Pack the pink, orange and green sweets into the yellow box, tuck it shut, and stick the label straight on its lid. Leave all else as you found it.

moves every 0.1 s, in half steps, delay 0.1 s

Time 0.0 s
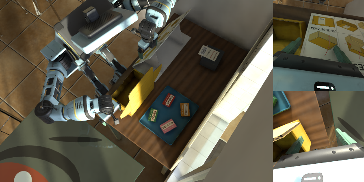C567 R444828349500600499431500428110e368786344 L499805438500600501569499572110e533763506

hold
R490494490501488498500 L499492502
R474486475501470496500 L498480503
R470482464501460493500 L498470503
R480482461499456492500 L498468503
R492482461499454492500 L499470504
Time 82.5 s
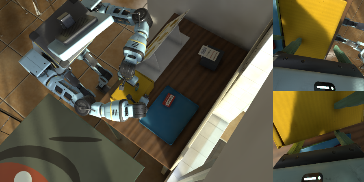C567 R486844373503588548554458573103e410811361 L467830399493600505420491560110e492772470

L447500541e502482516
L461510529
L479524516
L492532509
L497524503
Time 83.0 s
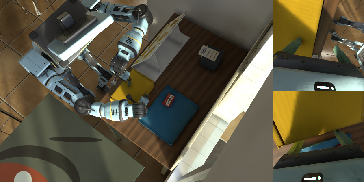C567 R486844373503588548554458573103e410811361 L456832407493600505420492560110e493769474

hold
L499506501
hold
R503494497500500500460 L499500501503500503460
R515466490500500500460 L503470503501502501460
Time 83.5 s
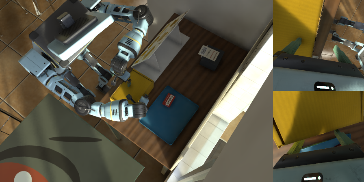C567 R486844373503588548554458573103e410811361 L456834407494600504420492560108e494770474

R528436482499502499460 L507436504500504503460
R545430476490512485460 L523412505494510503460
R561444470482528467460e482480472 L543408507489518503460
R573454461479540455471 L558410506486524503460
R575454461477542451500 L564414503486526503460e507482539
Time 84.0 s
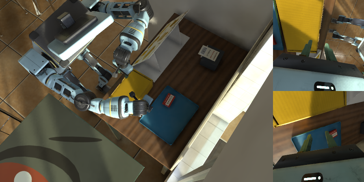C567 R498829367524589538557455569038e413800363 L463815409492600500427494568035e494765480

R577454463477542451500 L571420495486526503472e504486528
R577454460477542451500 L575428488483526503500e503494517
R575454458477542451500 L582434481482526502500e502498507
R572452458477542451500 L584436475483526500500
R571450460476542450500 L586438471483526500500
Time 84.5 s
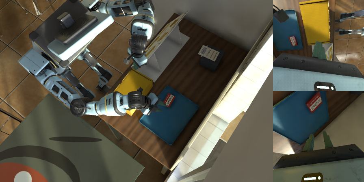C567 R518816355569572501559443557030e407802356 L484794405487598487446504584000e495763486

R568448460476540453500 L586440471482526499500
R549462472484528465500 L562458481487518499500
R521484490 L524484492496508499500
R504498498497504494500 L503498497
hold
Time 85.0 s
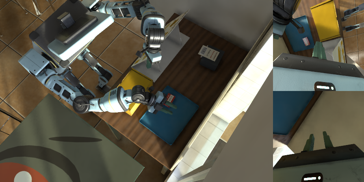C567 R530807348584548474554434552030e410803360 L498783401484597480460512591000e493762481

hold
R500502500
hold
hold
hold
hold
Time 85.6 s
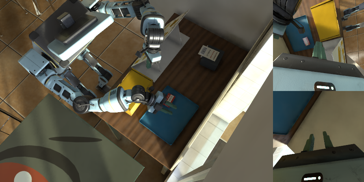C567 R530807348584548473554434552030e410803359 L498783401484597480460512591000e493762481

R500502500 B501501502
B507503511
B515506525
R506502500 B524511541
B532515554
B538518563
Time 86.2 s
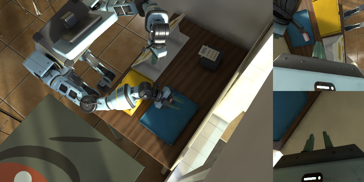C567 R544807358586547479550434555030e424803361 L509783408486597479454512588000e498762488

B540519568
L500500500 B541520571
B540519569
B536517562
B530515552
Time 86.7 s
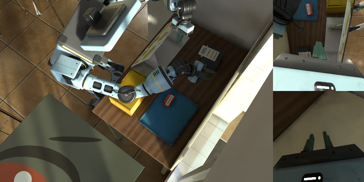C567 R591807402588548501535434566030e474803375 L545783442492597476433512573000e513762516

B523511539
B514506524
B505502510
hold
hold
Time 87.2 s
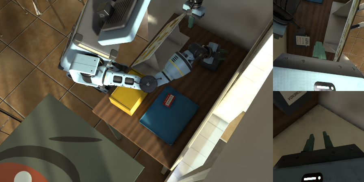C567 R610808429587548512526434570030e497803386 L559784462494597475424512564000e518762532

hold
hold
hold
hold
hold
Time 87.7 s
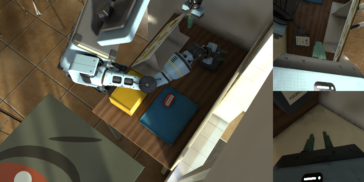C567 R609807428587548512526434570030e496803386 L558783462495597475424512564000e518762531

hold
R503496503501500497500
R505488507505500492500e497496493
R506480511507498485500e497492486
R505474513510496481500e497486480
R503472520514492480500e497488480
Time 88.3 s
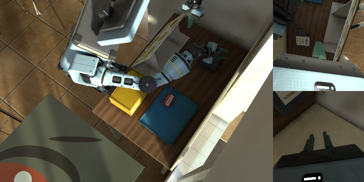C567 R610805430590542514522430568030e496802385 L558783462495597475424512564000e518762531

R499474526516488479500e495486476
R493478533518484478500e491484471
R484488536521478481500e490482467
R474500538523472487500e489480466
R467514536523468493500e487478464
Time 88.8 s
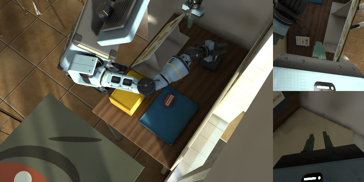C567 R609799437593521531499418558030e495798378 L558783462495597475424512564000e518762531

R457530533524466502500e484478463
R446542527524464508500e487478464
R439550519523464515500
R435558509519466523500
R434558501519468527500
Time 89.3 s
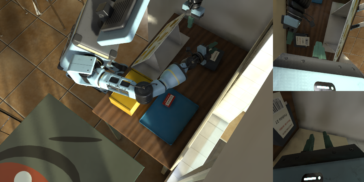C567 R597807446578512561487407535030e490794368 L558784462495597475424512564000e518762531

R436556494517470528500
R438552489513476529500
R446544488510480526500
R457532488508484521500e490494485
R471524492506490515500
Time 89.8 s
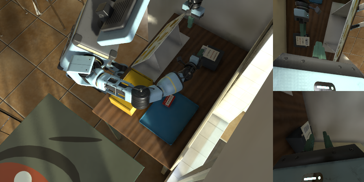C567 R580822444557519580504402520030e486788361 L558783462495597475424512564000e518762531

R483514496502494510500
hold
R500500500500500500500
hold
hold
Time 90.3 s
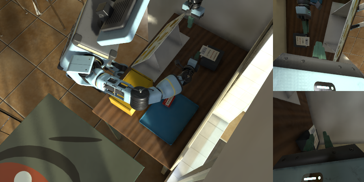C567 R576825443551521584511402518030e485788359 L558783462495597475424512564000e518762531

hold
hold
R500498500
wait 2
R501506502
R505534509507500495500
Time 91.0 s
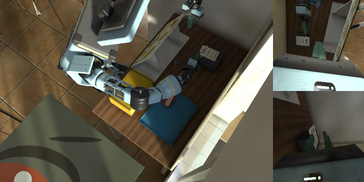C567 R576825443551521583511402518030e485788359 L558783462495597475424512564000e518762531

R510560515512500493500
R515558522
R519532529503500497500
R521512539
R521504539
